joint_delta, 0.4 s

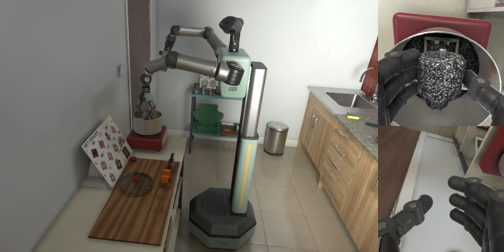R joints 141 62 -130 103 -76 17 22, 554 -396 465, 27 9 -96, -28 96 1, 19, tips 0 -19 145, 23 17 147, 0 18 147, -23 17 146. L joints 103 -1 -124 66 -70 22 -26, 610 43 263, 0 11 -99, 100 -5 -1, 49, tips 0 33 144, 23 -33 146, 0 -33 147, -23 -32 146. Torso joints 875. Base. Camera 288 1808 1016, 1 -90 -43, -100 -4 5

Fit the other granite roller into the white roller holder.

R501502500500500500499501t500500500i500500500m500500500r500500500 L486499497496510488501485t500468488i500518496m500519495r500518496 B500500500
